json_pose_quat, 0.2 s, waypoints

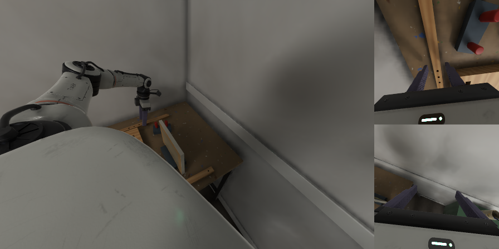R 314 -180 1242, 64 0 -77, 0 -100 0, 128. L 337 669 798, -25 7 -97, -26 -96 0, 56. Base. Head 45 45. Camera 128 58 1346, 50 50 -71, 71 -71 0
{"right": {"position": [0.314, -0.180, 1.242], "rotation": [0.000, -0.939, 0.001, -0.343], "gripper": 0.128}, "left": {"position": [0.337, 0.669, 0.798], "rotation": [0.018, -0.983, 0.132, 0.130], "gripper": 0.056}, "base": [0.000, 0.000, 0.000], "head": [0.787, 0.786]}

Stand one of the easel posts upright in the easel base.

{"left": {"position": [0.335, 0.669, 0.778], "rotation": [0.020, -0.983, 0.132, 0.128]}, "head": [0.785, 0.786]}
